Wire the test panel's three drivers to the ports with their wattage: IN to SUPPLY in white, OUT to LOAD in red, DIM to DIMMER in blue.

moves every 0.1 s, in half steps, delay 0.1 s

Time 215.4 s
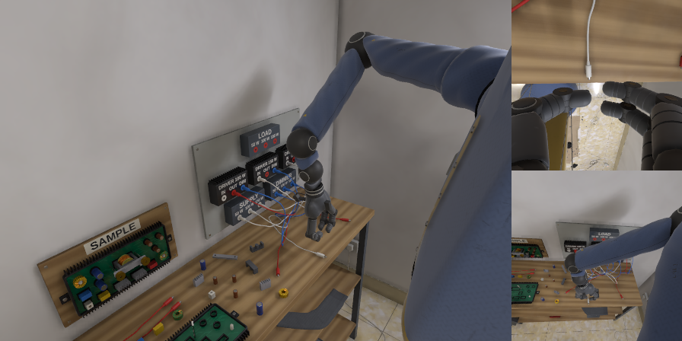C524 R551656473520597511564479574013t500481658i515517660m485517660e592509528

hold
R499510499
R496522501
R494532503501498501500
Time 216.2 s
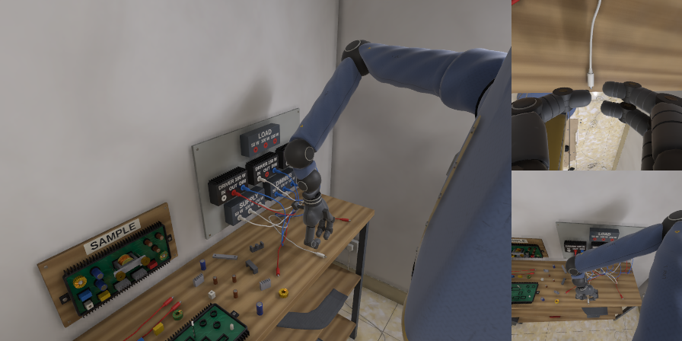C524 R550666474519597511561479576013t500481658i515517660m485517660e589517528

R494552503501494501500e510566507
R496544501e504544504
R499536499e501530501
R497520497e503516503
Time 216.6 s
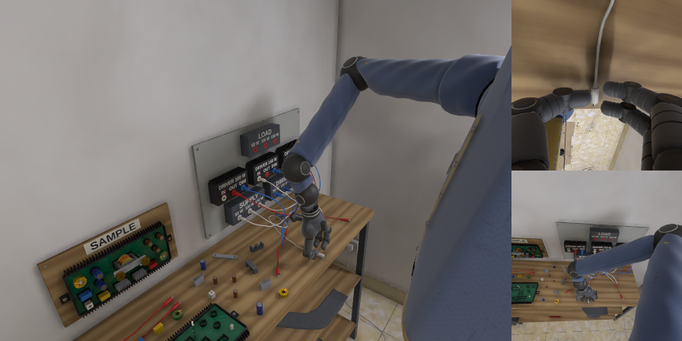C524 R548679476519597512558479579013t500481658i515517660m485517660e589530529

R499516496e500514500
R500508497
hold
Rt500499501
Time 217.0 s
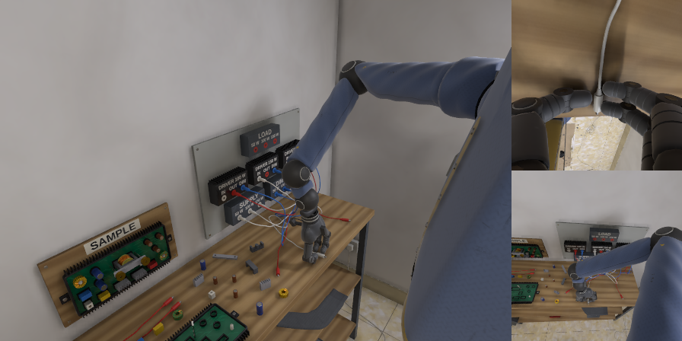C524 R548681475518598512558479579012t500482658i515517660m485517660e588532529

hold
Rt500503501i500496500m500496500
Rt500504501i500495500m500495500
Rt500504501i500495500m500500501
